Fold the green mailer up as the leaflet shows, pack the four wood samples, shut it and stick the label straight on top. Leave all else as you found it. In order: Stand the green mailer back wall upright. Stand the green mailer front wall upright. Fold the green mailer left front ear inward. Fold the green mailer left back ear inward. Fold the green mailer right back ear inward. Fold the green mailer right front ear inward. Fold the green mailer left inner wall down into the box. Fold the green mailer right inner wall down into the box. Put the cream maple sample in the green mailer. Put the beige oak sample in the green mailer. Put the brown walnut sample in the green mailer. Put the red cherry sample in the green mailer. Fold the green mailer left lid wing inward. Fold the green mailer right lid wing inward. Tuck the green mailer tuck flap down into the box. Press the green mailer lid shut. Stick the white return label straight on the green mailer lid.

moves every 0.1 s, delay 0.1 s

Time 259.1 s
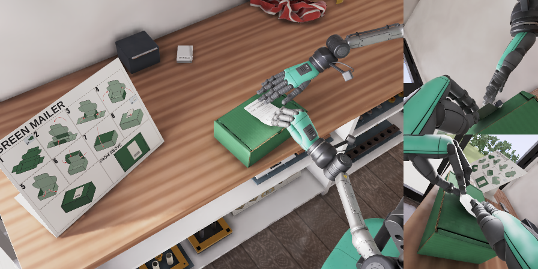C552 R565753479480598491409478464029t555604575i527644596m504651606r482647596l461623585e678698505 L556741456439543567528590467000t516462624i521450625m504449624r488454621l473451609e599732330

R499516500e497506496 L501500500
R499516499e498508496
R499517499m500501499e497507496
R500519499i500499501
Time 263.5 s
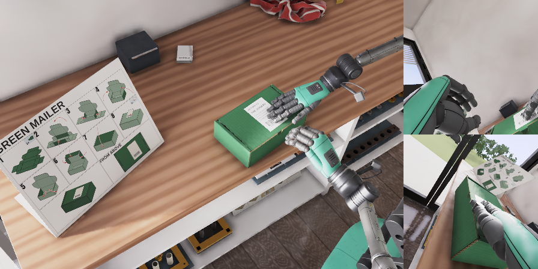C552 R573760467476597491410475464032t555604575i527645595m504656599r483647595l461623585e683700506 L560726423439544566528590467014t515468625i521439625m504439625r488438621l473436609e591698303

Ri500498503m501494507
R501503500m501493507r500497504 Lt500502500i500498500m500497500r500498500l500498500
R501490500m501496503 Lt500508500i500492500m500492500r500492500l500492500
R504476501i499498502m501493507 Lt500513500i500487500m500487500r500489500l500488500
R521467510501502498500i500500499m501499500r499500500 Lr500489500
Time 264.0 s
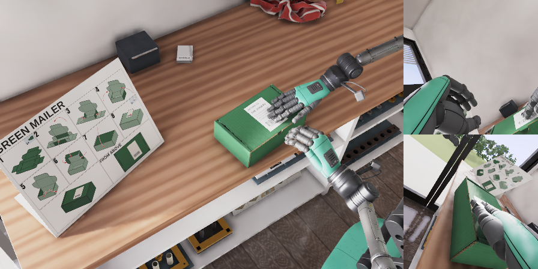C552 R573758467477597491410475464029t555604575i527643598m504652604r483644599l461623585e683699507 L560727423439544566528590467019t515470625i521436625m504436625r488436621l473433609e591698303

R540466518500505499500m500504495r500501499
R551468523500506500500m499506493r500501498e555478516
R553468523500506500500i500501499m499505494
R553468523499506500500
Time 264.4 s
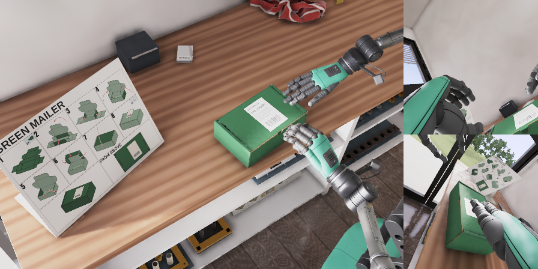C552 R586745473477597493408476469027t555604575i527643597m505649607r482644598l461623585e698692513 L560727423439544566528590467040t515480625i522426625m504426625r488425621l473424609e591698303

R548471521499506500500m500504495
R530482513
R511493505
R501500501
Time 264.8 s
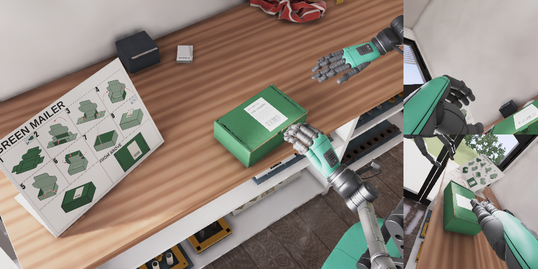C552 R605734482476597494406475476028t555604575i527643597m504650606r482645597l461623585e720684513 L560726423439544566528590467040t515481625i522425625m504426625r488425621l473424609e591698303

hold
R500500500
hold
R501499500 L501499499
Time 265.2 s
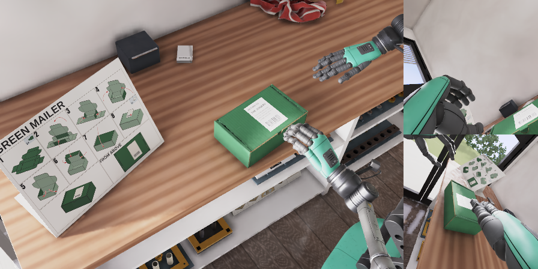C552 R605734482476597494406476476028t555604575i527643597m504650606r482645597l461623585e720684513 L560727423439544566528590467040t515481625i522425625m504426625r488425621l473424609e591698303

R501499501 L501500499
hold
hold
hold
